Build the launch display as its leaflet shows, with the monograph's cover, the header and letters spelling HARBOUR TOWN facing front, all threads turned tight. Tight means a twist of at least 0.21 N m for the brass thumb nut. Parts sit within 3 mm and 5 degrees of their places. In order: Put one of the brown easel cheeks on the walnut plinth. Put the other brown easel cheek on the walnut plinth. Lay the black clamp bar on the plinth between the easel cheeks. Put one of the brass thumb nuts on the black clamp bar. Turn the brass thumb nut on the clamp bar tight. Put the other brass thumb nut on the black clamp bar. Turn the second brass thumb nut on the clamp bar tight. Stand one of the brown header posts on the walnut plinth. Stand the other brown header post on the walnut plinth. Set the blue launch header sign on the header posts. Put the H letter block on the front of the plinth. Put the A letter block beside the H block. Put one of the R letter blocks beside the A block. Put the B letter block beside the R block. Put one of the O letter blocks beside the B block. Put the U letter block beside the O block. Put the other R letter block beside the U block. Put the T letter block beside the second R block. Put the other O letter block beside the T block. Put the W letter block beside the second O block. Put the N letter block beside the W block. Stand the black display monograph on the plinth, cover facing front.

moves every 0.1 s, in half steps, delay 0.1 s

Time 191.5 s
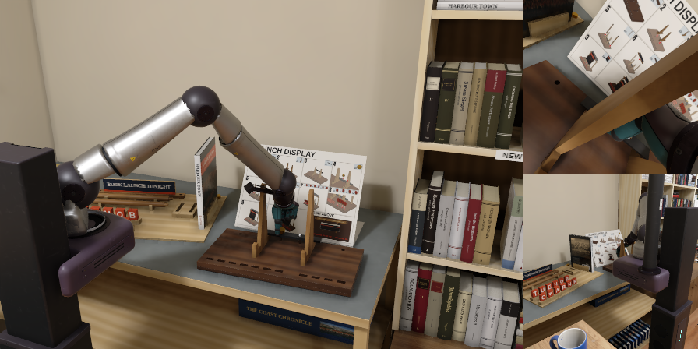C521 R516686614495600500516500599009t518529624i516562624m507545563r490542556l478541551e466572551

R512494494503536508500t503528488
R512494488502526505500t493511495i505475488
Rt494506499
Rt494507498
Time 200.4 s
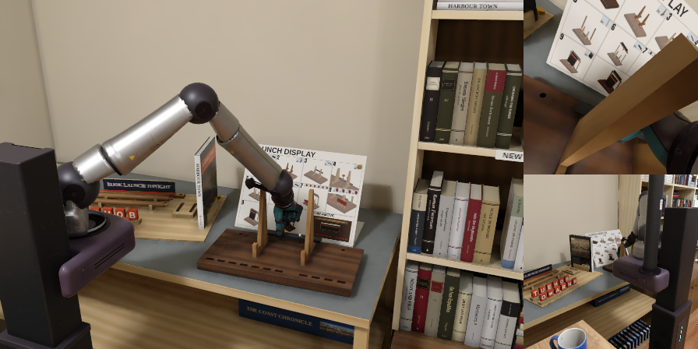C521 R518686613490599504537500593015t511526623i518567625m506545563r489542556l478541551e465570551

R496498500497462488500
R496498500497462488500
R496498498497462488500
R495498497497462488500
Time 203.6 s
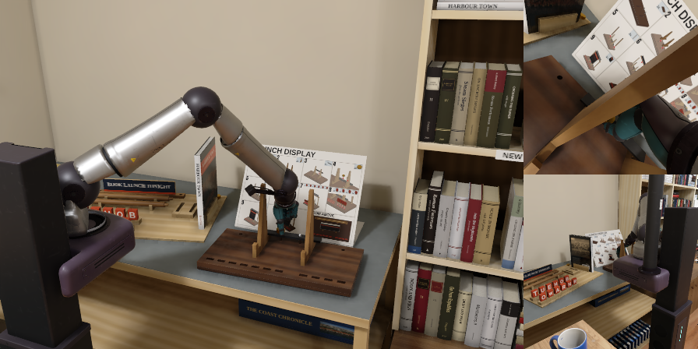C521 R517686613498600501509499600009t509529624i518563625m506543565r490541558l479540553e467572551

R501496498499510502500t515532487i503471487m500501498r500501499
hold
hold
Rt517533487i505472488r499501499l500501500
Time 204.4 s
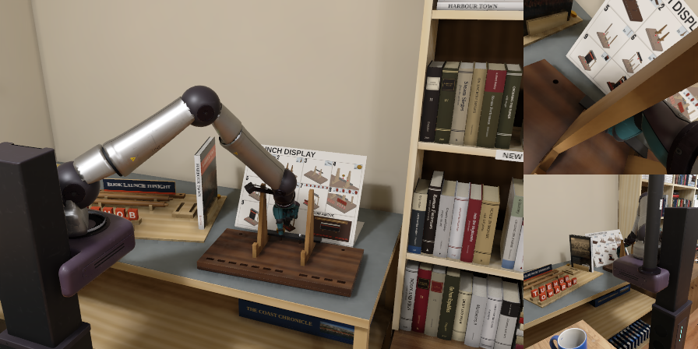C521 R517686613496600501516500599011t510528624i515563625m506544563r490542556l478542551e466572551

R504496497500522504500t516533486i505473488r500501500
R502496496501516503500
hold
Rt510531487i505471488
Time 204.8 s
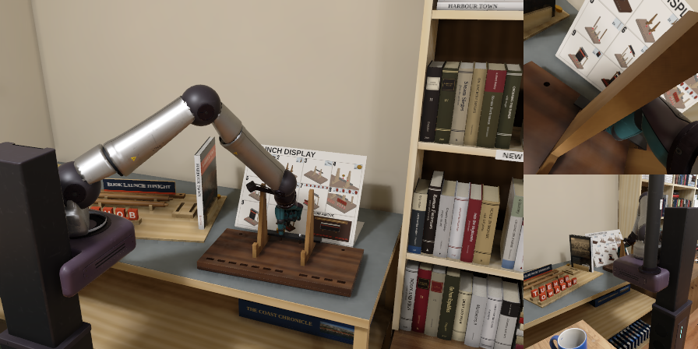C521 R519686612494600502527500596009t516530624i516563625m506544563r490543556l478542551e466571551

hold
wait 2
Rt505516495i502485495
R489494504t500501500i500499500
R489492504t500498500i500502500
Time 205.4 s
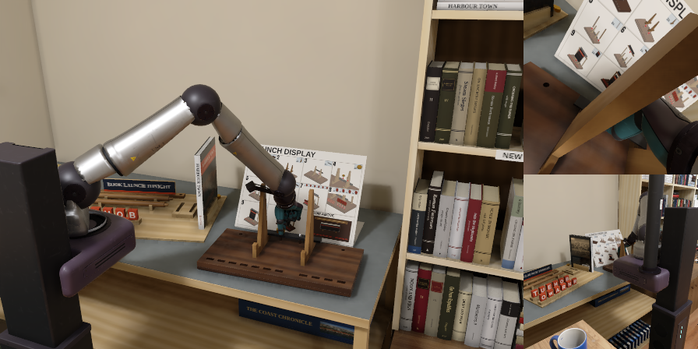C521 R519686612494600502527500596009t515530624i515564625m506544563r490543556l478542551e466571551

Rt502496500i500504500
Rt502495500i500505500m500500502r500499502l500499501
Rt502496500i500505500m500497504r500500504l501498505
Ri500502500m500498507r500498506l500499503
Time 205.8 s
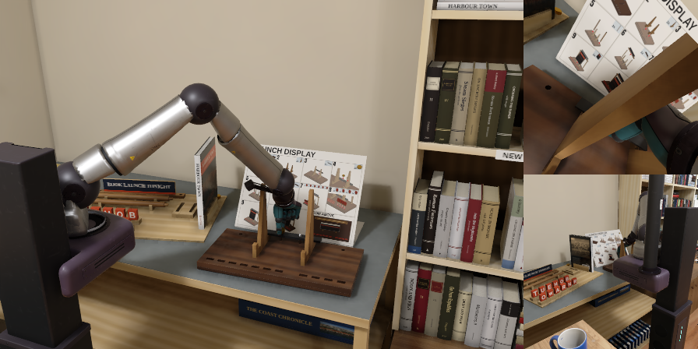C521 R518685613494600502527500596017t515525624i515568626m506544563r490543557l478542551e466570551

Rt499500500m500499507r500499503l501499505
Rt499501500m500501506r500500502l501499504
Rm500500502r500500502
R498486499t500496500i500504500m500501502l500499502
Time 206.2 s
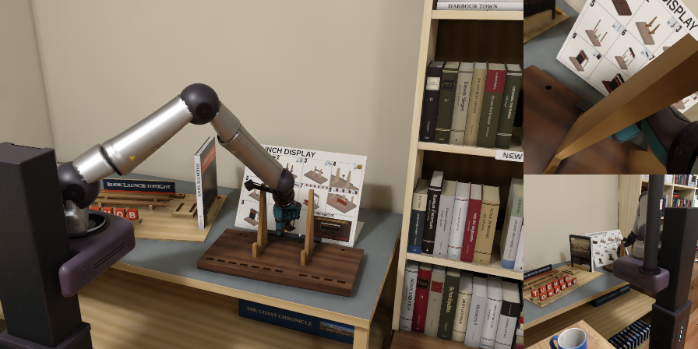C521 R518685613494600502527500596018t515523624i515571626m506542571r490541562l479540557e466570551

R499462497m500501502r500500502
R501430498r500500502l500500501
R500402496
R497382496r500499501
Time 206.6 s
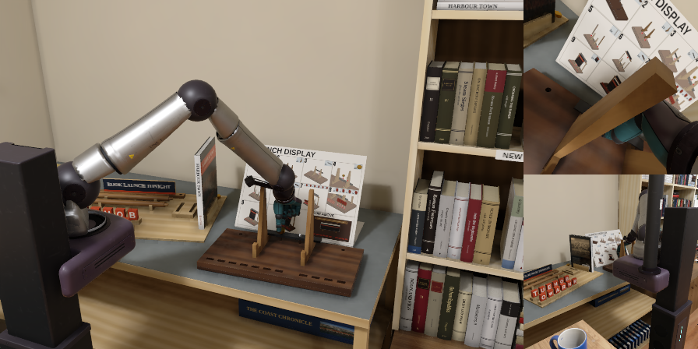C521 R518680613494600502527500596024t515520624i515574626m506543574r490541564l478539559e464567551

R495368497r500499501
R487360498498500499500
R482356500
R471358500497502496500e419426499
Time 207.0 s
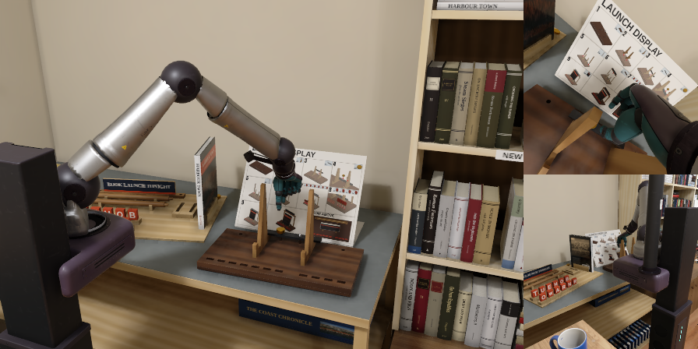C521 R518660613494600502527500596025t515519624i515575626m506543574r490540566l478539560e455555550

R458362500498502495500e413428496
R440370500499502493500
R423378503497500492500
R404394505496500489500
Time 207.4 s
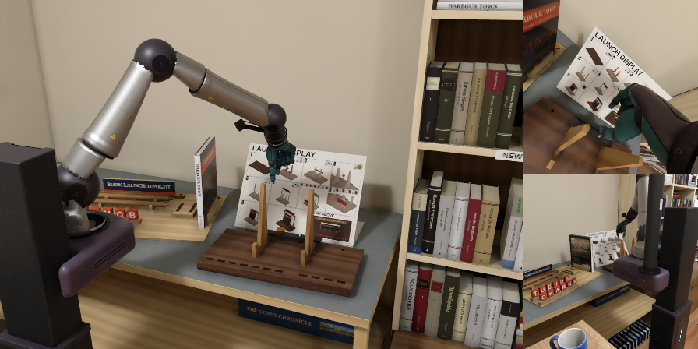C521 R512636613497600501528500596025t515519624i515575626m506543574r490540566l478539560e440543549

R387412508494502488500
R376428514495502487500
R368438521494502486500
R368446530494502484500
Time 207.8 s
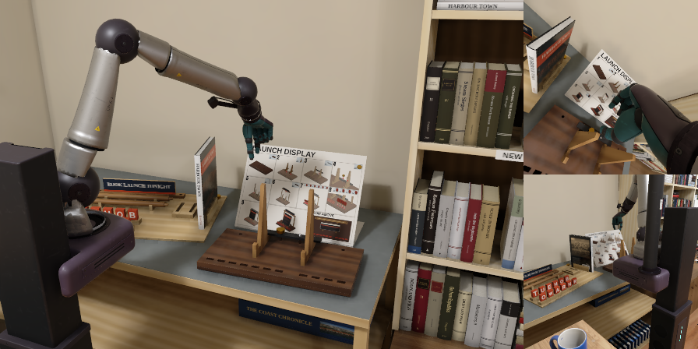C521 R495620614504600499529500596025t515519624i515575626m506543574r490540566l478539560e420532544

R369452541493502481500
R372458554494504480500
R375464566493504479500
R384474580493504479500
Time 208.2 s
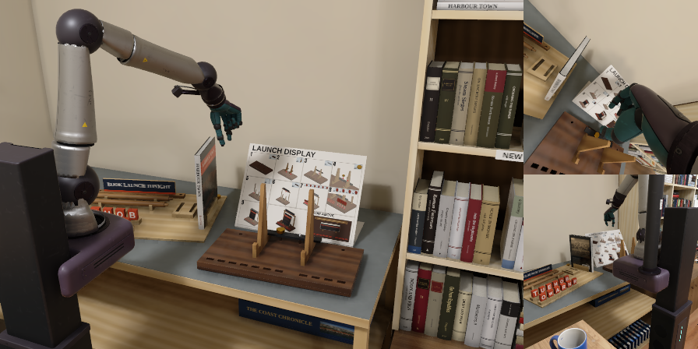C521 R473612621514599495530501595025t515519624i515575626m506543574r490540566l478539560e403527538

R395486594493504477500
R409504607494502480500
R422522616495502482500
R438540621494502484500
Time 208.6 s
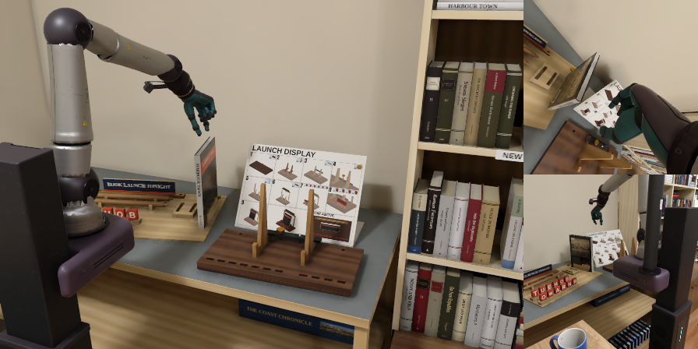C521 R455609636527596490532501595025t515519624i515575626m506543574r490540566l478539560e398527540

R448550622496502485500
R459560622497502488500
R467564620499502488500
R474570618498502490500
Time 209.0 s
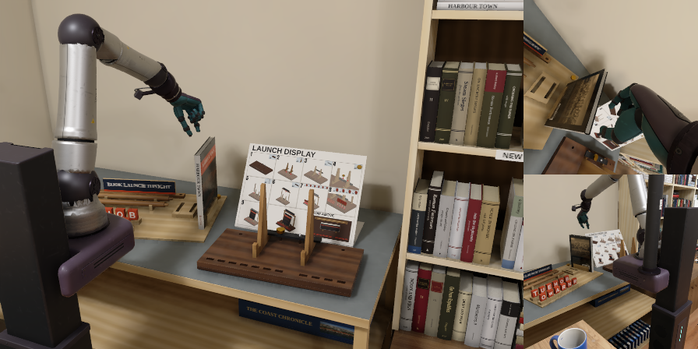C521 R446617656535593486534501594025t515519624i515575626m506543574r490540566l478539560e398532558

R480574617500502491500
R484578617499502493500
R488580614499500493500
R494586610499500493500
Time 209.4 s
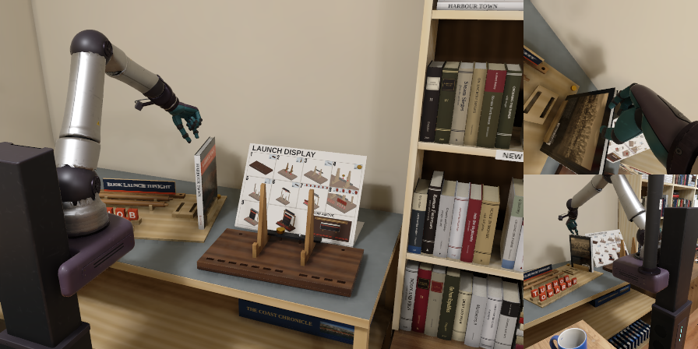C521 R442629677539591485535501594025t515519624i515575626m506543574r490540566l478539560e397543579

R498590606
R506598598501500494500
R511604592500500496500
R519612580500500496500
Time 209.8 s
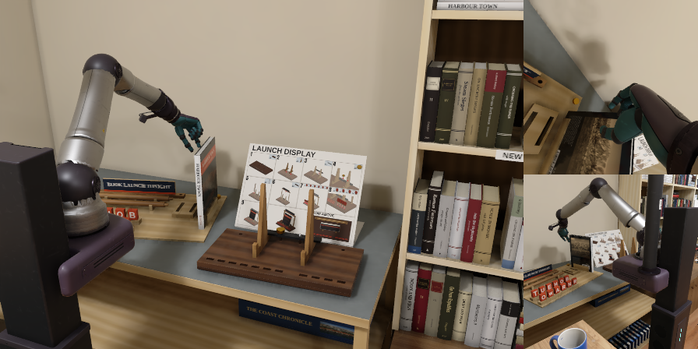C521 R441644696542589483535501594025t515519624i515575626m506543574r490540566l478539560e396561597

R527618568500500496500
R537624553
R547628536502500496500
R554626517
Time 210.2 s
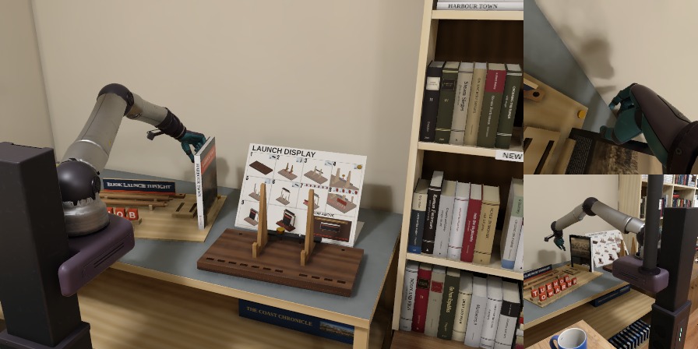C521 R444664709545588482536501593025t515519624i515575626m506543574r490540566l478539560e399584610

R557620501501500498500
R556606489
R547586485
R534558485
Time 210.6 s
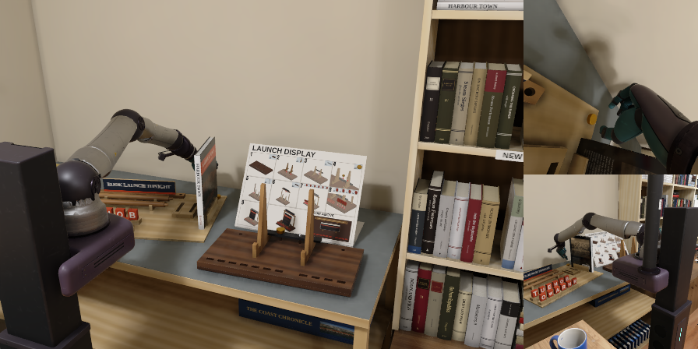C521 R453685711546587482536501593025t515519624i515575626m506543574r490540566l478539560e404602614

R518530491
hold
hold
hold
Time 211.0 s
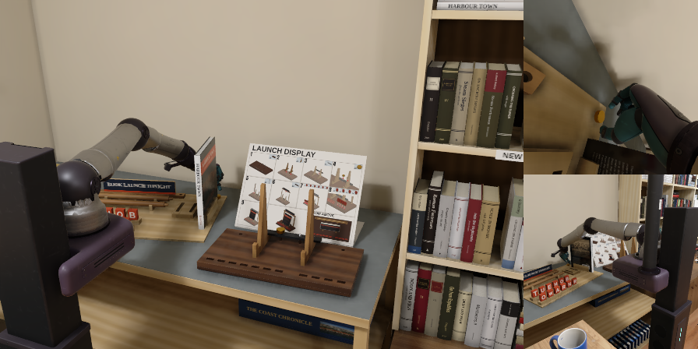C521 R457692710546587482536500593025t515519624i515575626m506543574r490540566l478539560e406608614

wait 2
R503498495
hold
R503498495
hold
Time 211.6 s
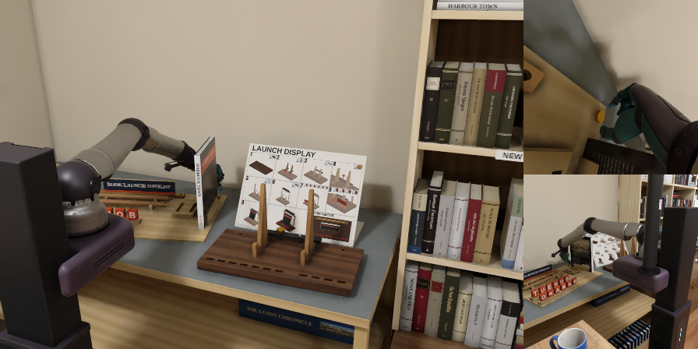C521 R457692709546587482536500593025t515519624i515575626m506543574r490540566l478539560e406607614

R502498496
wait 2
R502512496t500505500i500494500
R503524499
R504528497t500505500i500494500
R502522496t500504500i500493500
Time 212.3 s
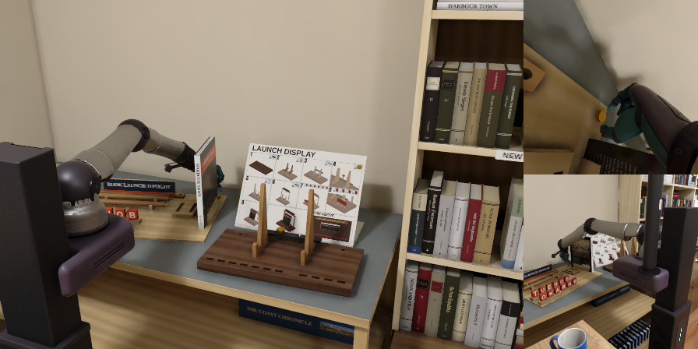C521 R457694709546587482536500593020t515522624i515571626m506543574r490540566l478539560e407609614

R500512496t500504500i500494500
Rt500504500i500493500
R499502497t500502500i500495499
Rt501508498i501489497m500500498r500500499l501500499
